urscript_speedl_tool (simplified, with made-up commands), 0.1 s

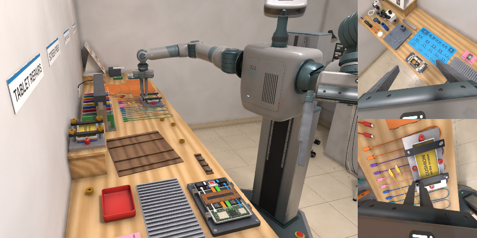R -227 533 1697, 1 100 0, 99 -1 -11, 14. L 293 257 395, -19 88 -44, -91 0 41, 128. Base. Camera 1361, 0 39 92, 100 -1 0

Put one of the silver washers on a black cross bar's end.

right: speedl(in_tool([-0.004, 0.001, 0.013, 0.04, 0.00, 0.00]), a=5)
right: rq_move(239)
left: speedl(in_tool([0.000, 0.000, 0.000, 0.00, 0.00, 0.00]), a=5)
left: rq_move(0)
set_base([0.000, 0.000, 0.00])
